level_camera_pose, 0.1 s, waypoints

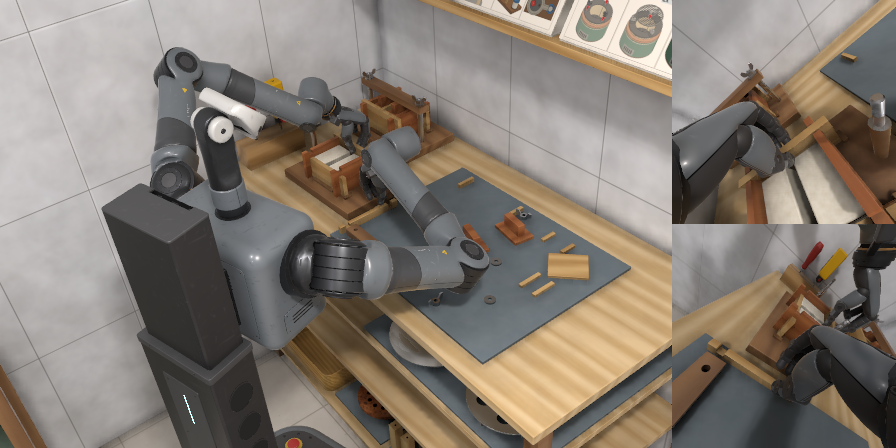R -28 1098 1566, 0 100 1, -55 0 83, 18, tips 17 30 124, 25 64 124, 6 64 125, -13 40 66. L -70 1061 1755, -2 100 2, -82 0 -57, 6, tips 16 -35 124, 24 -58 124, 6 -58 125, -14 -43 56. Base. Camera 1163, -7 60 80, 99 12 0
R493775641500600501445500583018t500500500i500500500m500500500r500500500 L483765689498600502418500443006t500500500i500500500m500500500r500500500 B500500500

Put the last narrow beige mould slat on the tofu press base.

R493783641500600500445500583018t500499500 L483765689499600503418501443000t502479492i499508497m500510495r500501500
